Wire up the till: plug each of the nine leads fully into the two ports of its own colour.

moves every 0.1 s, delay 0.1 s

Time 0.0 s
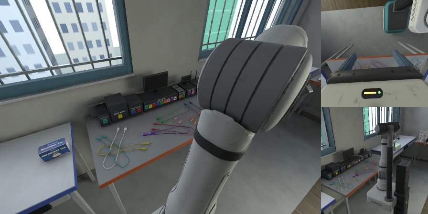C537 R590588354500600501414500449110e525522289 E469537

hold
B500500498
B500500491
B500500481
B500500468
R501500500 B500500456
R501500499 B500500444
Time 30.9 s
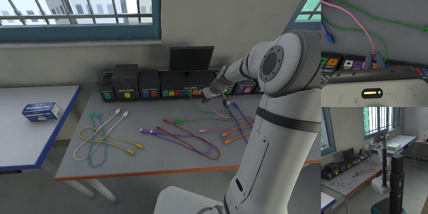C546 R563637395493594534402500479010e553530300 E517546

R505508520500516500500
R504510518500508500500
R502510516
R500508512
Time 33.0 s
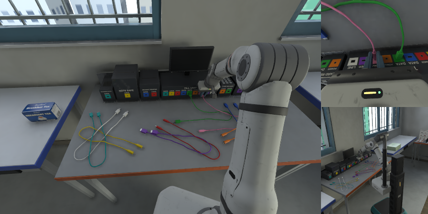C546 R564642413497593536400499494011e554540314 E517546

R500500509
R500500510
hold
hold
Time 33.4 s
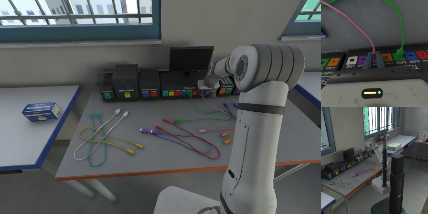C546 R564642415497594535400499494011e554541316 E517546

R500500504
R500500501503500500510
hold
hold
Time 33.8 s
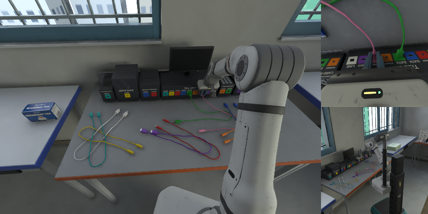C546 R564642414497593537400499494011e554540315 E517546

R500500500
hold
hold
hold
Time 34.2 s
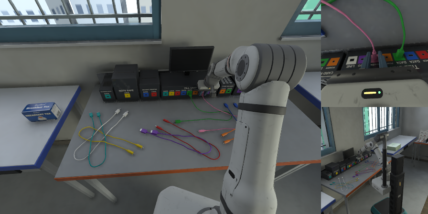C546 R564642415497593538400499494021e554540314 E517546

R500493498
R502485495499500500500
R508474489498500499500
R517468485498500499511
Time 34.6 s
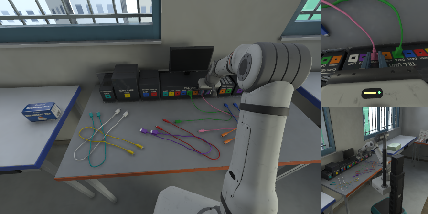C546 R566635412498593536400500494021e554538311 E517546

R534474481498499500500
R549487479499498500510
R554503480499498500500
R549511482500498500500
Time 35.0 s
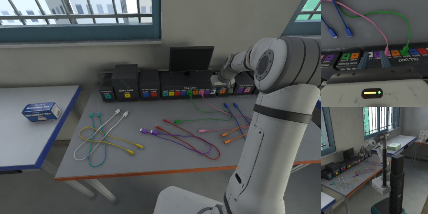C546 R584631403497594535400500492033e560534305 E517546

R540515485500498500500
R532514489
R523511492500499499500
R517509494
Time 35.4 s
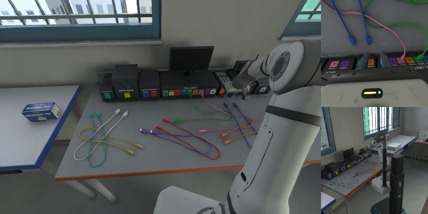C546 R596636399496594535401500490033e567536305 E517546

R511506495
R507503497
R504501498
hold
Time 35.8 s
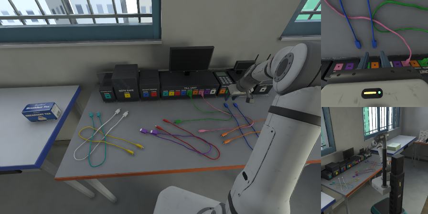C546 R600638398497594535401500490033e568537305 E517546

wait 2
R500500500
R500501500
R499504500500499500500
R499509500
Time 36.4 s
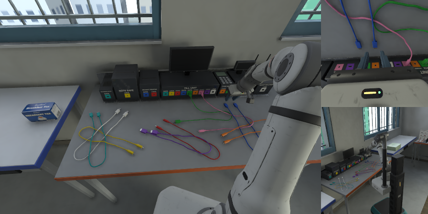C546 R599639398496594535401500489033e569537305 E517546

R499517499
R499524499500499501500
R499525499
R500521500
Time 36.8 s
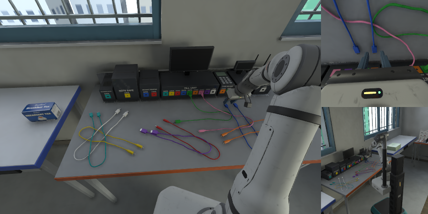C546 R599648398495594535401499488033e570540308 E517546

R499515499
R499509500
R500504500
R500502500500500500467
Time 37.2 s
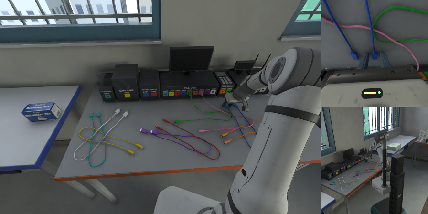C546 R599651398495594535401500488033e571541310 E517546

hold
hold
hold
hold
hold
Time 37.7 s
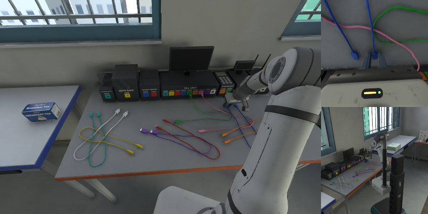C546 R599651398496594535401500488016e571541310 E517546

hold
hold
R499495501
R498485501
R493469500
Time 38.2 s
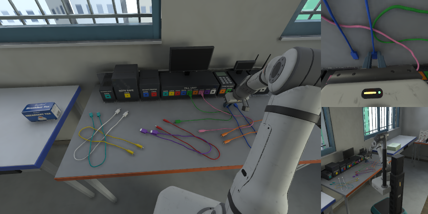C546 R599649398495594535401499488016e570540309 E517546

R483460499
R464466499500501500500
R447478499500502500500
R438487498
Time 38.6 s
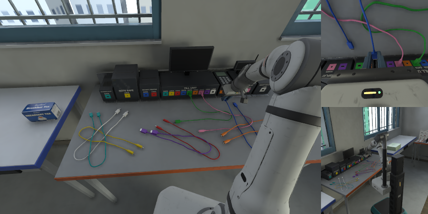C546 R585636398496594535401500490016e562533302 E517546

R436492498500501500500
R436497499500502500500
R435501499
R437504498500501501500
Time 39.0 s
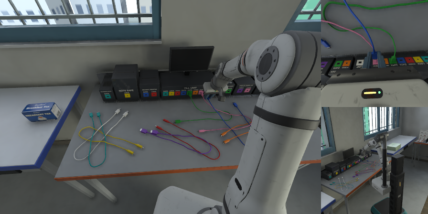C546 R559634397497594535400500492016e550530299 E517546

R442506499500501501500
R452509504500501501500
R464512507
R478512511
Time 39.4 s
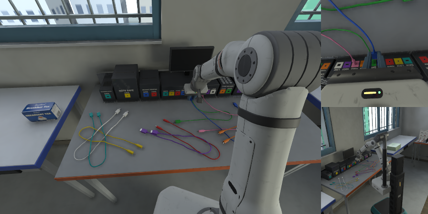C546 R539638398497594535400499493016e543531301 E517546

R489511513500501500500
R496508511
R499506507
R500502504
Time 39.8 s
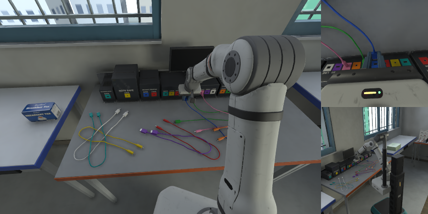C546 R536641402497594535400499494016e541534306 E517546

R500502502
hold
hold
hold
R501499503501500500500
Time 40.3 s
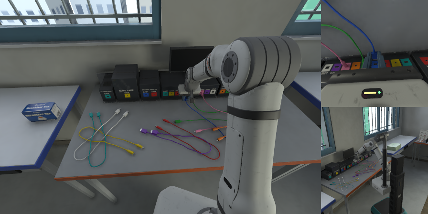C546 R536642403497594535400499494016e541534307 E517546

R501499508502500500500
R500500512503500500500
R499500513504500501500
R499500511504500501500
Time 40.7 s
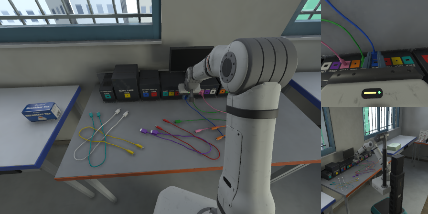C546 R536642407497592538400499494016e541536309 E517546

R500500509
R499500507
R499500506
R500500506
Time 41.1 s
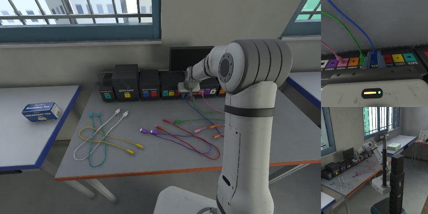C546 R535642410497592540400499494016e541537310 E517546

R500500506
R500500507
R500500509
R500500509
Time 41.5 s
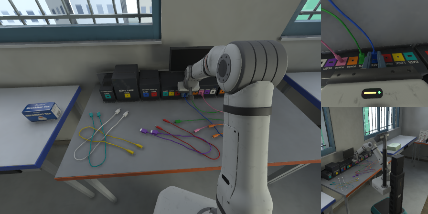C546 R535642413496592539400499494016e541538312 E517546

R500500510
hold
hold
R500499503
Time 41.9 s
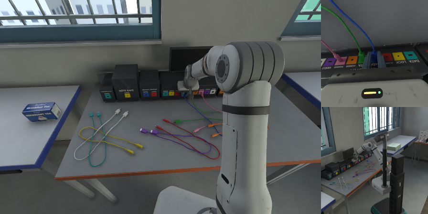C546 R535642413496592539400499494016e541538313 E517546

R501499500502500500510
R501499500502500500509
hold
R500500499
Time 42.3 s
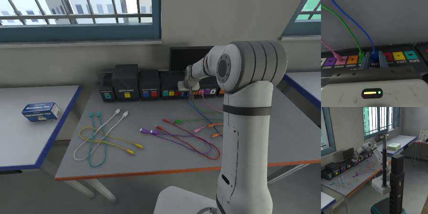C546 R535642413496591540400499494025e541538312 E517546

hold
hold
hold
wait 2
R500492497498500500500
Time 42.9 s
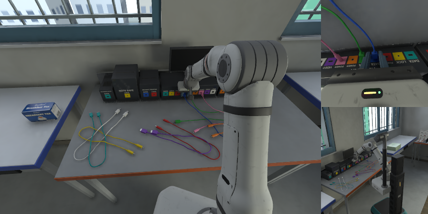C546 R535642412497591540400499494025e541538312 E517546

R501484494497499499500
R505473485496496499500
R509469477496491499500
R513476472497480499500
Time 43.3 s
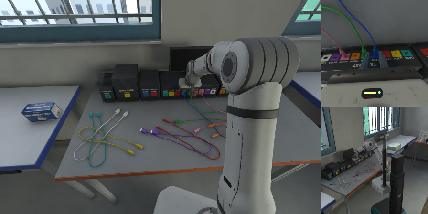C546 R537633407495593536401500488025e543533305 E517546

R516488470498469500503
R519496469499464500500
R521498466500463500500
R521500464500462500500
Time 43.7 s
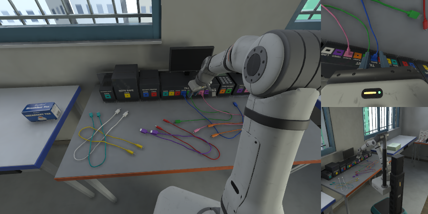C546 R544629394480594529417500444028e548529297 E517546

R522503464500462500500
R523506464500463500500
R523508463500463499500
R523511463500463499500
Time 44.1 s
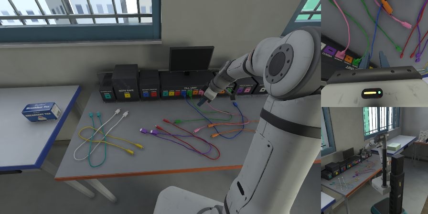C546 R554631379469594516456501410028e554527294 E517546

R523512464500464500500
R520512468499468500500
R517510474500474499500
R513508480500480499500
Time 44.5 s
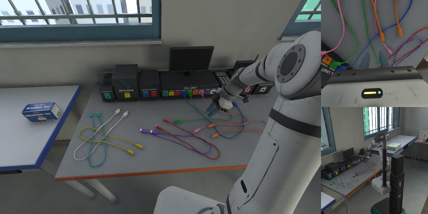C546 R562636366466594501500501400028e558528294 E517546

R510505484500485500500
R507504490499490500500
R504502494500494500500
R502501497500497500500
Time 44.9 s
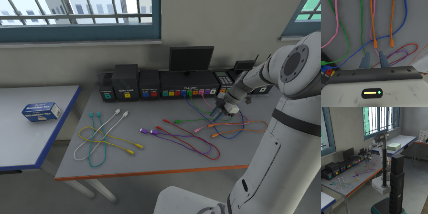C546 R565638361466594495517501401028e560528294 E517546

hold
R500500500500499499500
hold
R500500500500500500500
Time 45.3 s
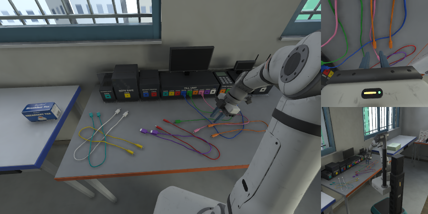C546 R565638360467594495518501402028e560528294 E517546

hold
R500501500500500500497
R499506499500499500500
R498513498500499500494
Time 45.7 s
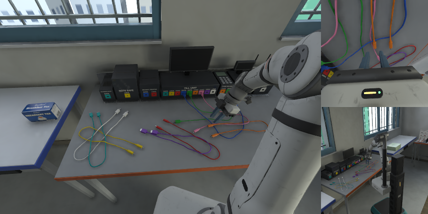C546 R565639360466594494519501402025e560529294 E517546

R497522498500499501500
R497526498500499501500
R498523499
R499514500
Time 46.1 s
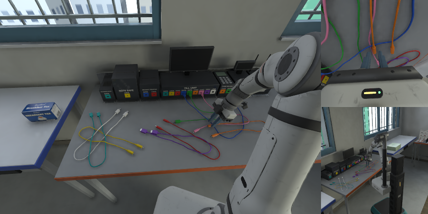C546 R564649360465594494520501402022e561531299 E517546

R500506500
hold
hold
R500500500500500500478
hold
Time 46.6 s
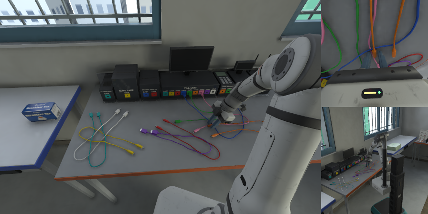C546 R564650360466594494520501402022e562532300 E517546

hold
hold
hold
hold
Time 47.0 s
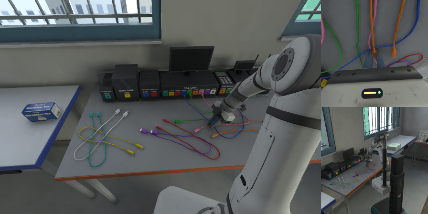C546 R564650360466594494520501402011e562532300 E517546

R500499499
R499497498
R498495496
R495497489
R493501484
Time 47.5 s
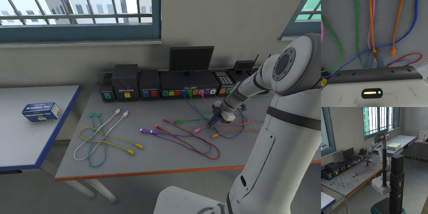C546 R563649358466594494520501402011e561531298 E517546

R495505487
R498507493500500500511
hold
hold
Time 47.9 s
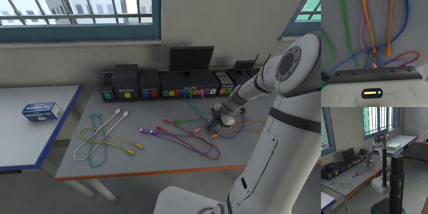C546 R562651354466594494520501402022e560530297 E517546

hold
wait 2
R501501501
R502501501
R502502501
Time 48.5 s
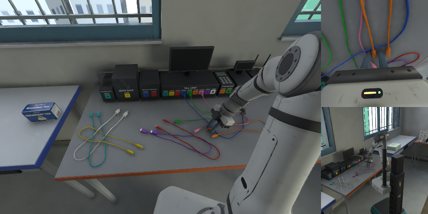C546 R562651354466594494520501402022e561530297 E517546

R502502501
R502502501
hold
R502502501500499499478
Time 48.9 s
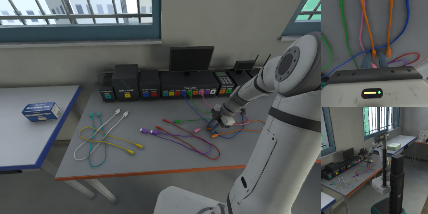C546 R563651355465594494520501402022e561531298 E517546

hold
hold
hold
hold
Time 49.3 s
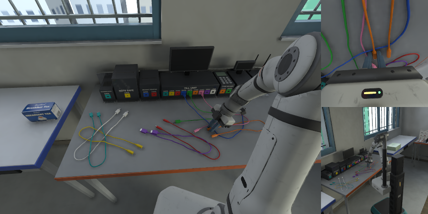C546 R563651355466594493521501402011e561531298 E517546

hold
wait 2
R500494500500501500500
R500485501500502500500
R499471506500505500500
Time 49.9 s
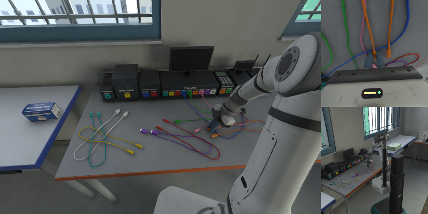C546 R563650355466594494520501402011e560530296 E517546

R497463512500509500500
R495470518500520500500
R495483521500530500500
R495491525500535500500
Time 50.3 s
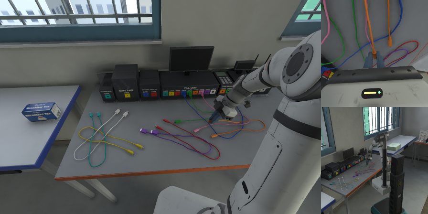C546 R562638360466594501499501400011e558526290 E517546

R494494528500536501500
R494496530500536500500
R495497530500536500500
R494498531500536500500
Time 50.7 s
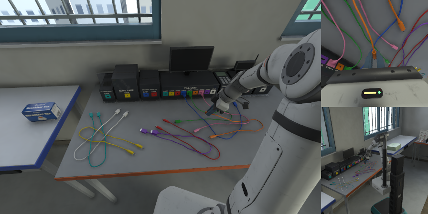C546 R560636372470594517450500413011e555526290 E517546

R494500532500536500500
R494502533500536500500
R494503533501536500500
R495503531501535500500
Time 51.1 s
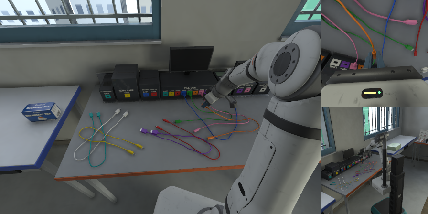C546 R557636387484594531411500455011e552528295 E517546

R496504529500533500500
R497506526500527500500
R497508523500519500500
R497509521500510500500
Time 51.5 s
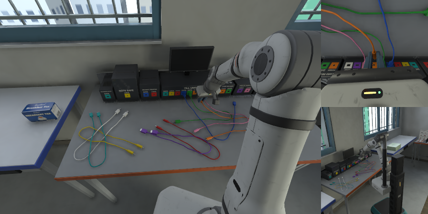C546 R556638397496594534401500489011e550531302 E517546

R498510518
R499509513
R500506508
R500503504
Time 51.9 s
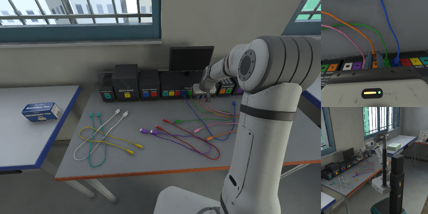C546 R555642403497594534400499494011e549535308 E517546

hold
R499500500
hold
R500500500
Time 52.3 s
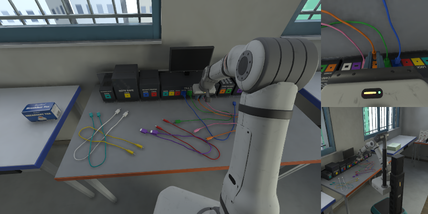C546 R555642404497594534400499494011e549535308 E517546

hold
R500500500
R499500504501500501500
R499500508502500501500
R500500512502500500500
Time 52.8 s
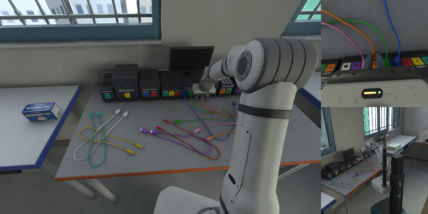C546 R555642406497593536400499494011e550536309 E517546

R499500513502501500500
R499499512502500500500
R499499510502500500500
R500499508
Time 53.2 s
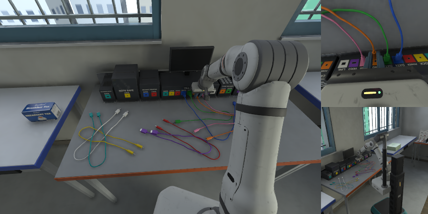C546 R554642411497592538400499494011e549538311 E517546

R499500506
R500500505
R500499506
R500499507
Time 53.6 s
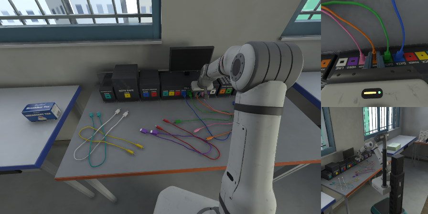C546 R554642413497593538400499494011e549539313 E517546

R500500508
R500500508
R500500509
R500500508
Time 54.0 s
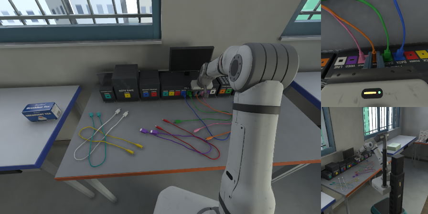C546 R554642415497593537400499494011e549540315 E517546

hold
hold
R500500503
R501500500501500500510
R501500499501500500509
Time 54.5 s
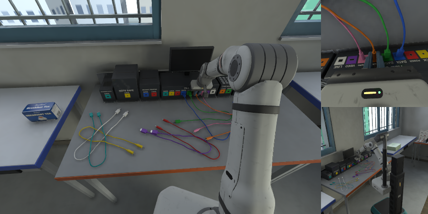C546 R554642415497593537400499494011e549540314 E517546

hold
hold
hold
hold
R500492498
